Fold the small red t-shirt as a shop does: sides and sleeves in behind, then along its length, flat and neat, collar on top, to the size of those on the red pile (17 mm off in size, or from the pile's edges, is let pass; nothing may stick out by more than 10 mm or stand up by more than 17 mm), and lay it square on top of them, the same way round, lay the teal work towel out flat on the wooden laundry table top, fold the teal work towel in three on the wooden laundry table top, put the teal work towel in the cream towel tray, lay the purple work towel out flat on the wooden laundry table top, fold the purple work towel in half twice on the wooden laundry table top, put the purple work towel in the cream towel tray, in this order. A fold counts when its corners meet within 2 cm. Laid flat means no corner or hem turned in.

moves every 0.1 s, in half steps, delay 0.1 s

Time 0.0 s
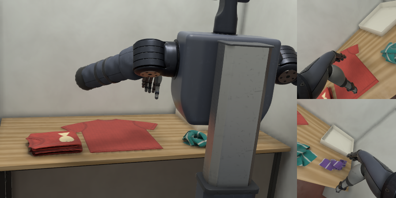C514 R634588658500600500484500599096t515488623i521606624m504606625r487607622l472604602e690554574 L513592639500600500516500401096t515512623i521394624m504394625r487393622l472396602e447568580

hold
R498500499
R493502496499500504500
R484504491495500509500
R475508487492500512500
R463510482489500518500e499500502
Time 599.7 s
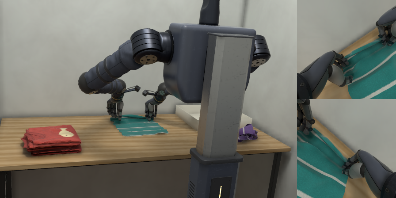C514 R511650730495600500456498590000t515538626i522552626m503553626r487547622l473549609e592585667 L470644710509599505530502404038t515480624i521427625m504427625r488426622l472425609e445579610

hold
R502502501497500503500 L503500503501500498500t500497500i500502500m500501500r500503500l500503500
R504500501495500509500 L509500506501502496500t501486497i499508498m500504499
R504498501495500511500 L514500510502504494500t500496500i500502500m500501500r500503500
R504496501495500511500 L518498511502504492500t501486497i500508499m500504499
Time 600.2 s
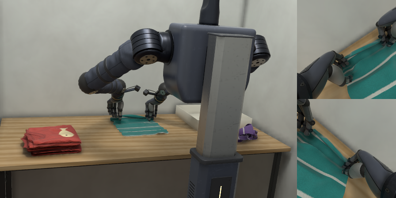C514 R512649730492600498456498590000t515538626i522552626m503553626r487547622l473549609e593585667 L471644710511599505529502404032t515476624i521430625m504428625r488428622l472427609e445579610

R502496501495500511500 L522498512504504493500t499505502i500498501m500501501
R500494500495500511500 L522498512504502493500t499505501
L520500512502502494500
L520502510501502496500
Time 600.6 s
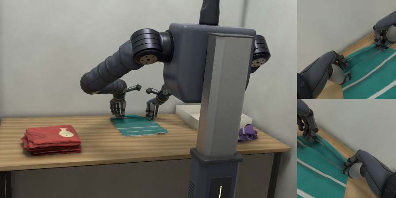C514 R512648730484598494456498590000t515538626i522552626m503553626r487547622l473549609e596586667 L476644713517598507527502404029t515474624i521431625m504430626r488430622l472428609e447580612

L522506510501500496500
R502500501 L520508510501500496500
L514506508
L511504505
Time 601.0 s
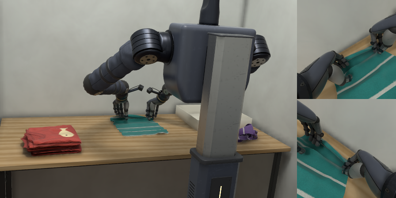C514 R512648730484598494456498590000t515538626i522552626m503553626r487547622l473549609e597586667 L480645715519598507526502403031t515476624i521430625m504430626r488430622l472428609e450581614

L506504502502500501500
hold
hold
hold
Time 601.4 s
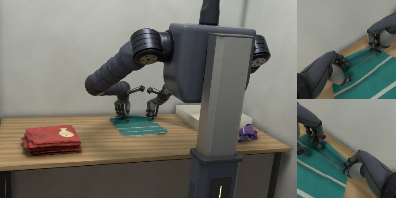C514 R512648730484598494456498590000t515538626i522552626m503553626r487547622l473549609e597586667 L481645716519598508526503403031t515476624i521430625m504430626r488430622l472428609e451582614

hold
hold
L500498500
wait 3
L500504500t501497500i500502500m500502500r500503500l500503500
L500508500t501486497i500507498m500505498
L500512500t501495499i500503499m500502499
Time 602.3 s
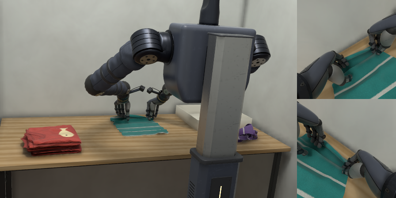C514 R512648730484598494456498590000t515538626i522552626m503553626r487547622l473549609e597586667 L481646716519598508526503403028t515474624i521432625m504431626r488431622l472429609e451582614

L500512500t501486496i500508498m500505498
L502510499t500501501i500499501m500500501
L502508499t501493499i500503500m500502500
L500508500t499510502i500495501m500498501
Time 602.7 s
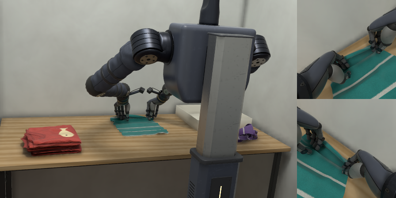C514 R512648730484598494456498590000t515538626i522552626m503553626r487547622l473549609e597586667 L481648716519598508526503403012t516463622i521438624m504435624r488433622l472430609e452582614

L500506500t499509502
L500504500t499509502
hold
hold
